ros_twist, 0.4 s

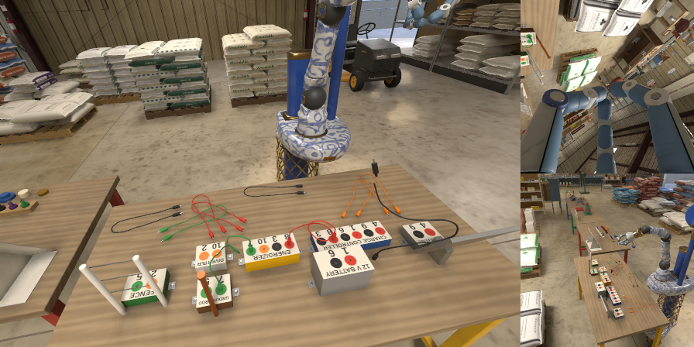R 591 11 669, 73 -41 -55, 61 2 79, 9, tips 0 -10 142, 13 5 145, -13 4 143. Base. Camera 1080 -382 714, -80 9 -60, 15 99 -6

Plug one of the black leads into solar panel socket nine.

twist: {linear: {x: 0.000, y: 0.000, z: 0.000}, angular: {x: 0.00, y: 0.00, z: 0.00}}
gripper: {position: 0.008}
thumb: {thumb_x: 0.000, thumb_y: -0.001, thumb_z: 0.008}
index: {index_x: -0.001, index_y: 0.003, index_z: 0.007}
middle: {middle_x: 0.001, middle_y: 0.005, middle_z: 0.008}
cmd_vel: {linear: {x: 0.001, y: 0.000}, angular: {z: -0.001}}
